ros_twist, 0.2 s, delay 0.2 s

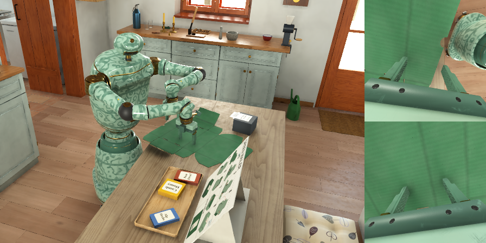R 627 -58 16, 0 13 -99, 100 0 0, 79. L 435 56 23, 6 1 -100, -100 1 -6, 80. Base. Camera 1443 -1240 893, -52 71 -47, 80 60 4

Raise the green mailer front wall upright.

right_twist: {linear: {x: 0.000, y: 0.000, z: 0.000}, angular: {x: 0.00, y: 0.00, z: 0.00}}
right_gripper: {position: 0.080}
left_twist: {linear: {x: 0.007, y: 0.001, z: -0.010}, angular: {x: 0.00, y: 0.00, z: 0.00}}
left_gripper: {position: 0.080}
cmd_vel: {linear: {x: 0.000, y: 0.000}, angular: {z: 0.00}}
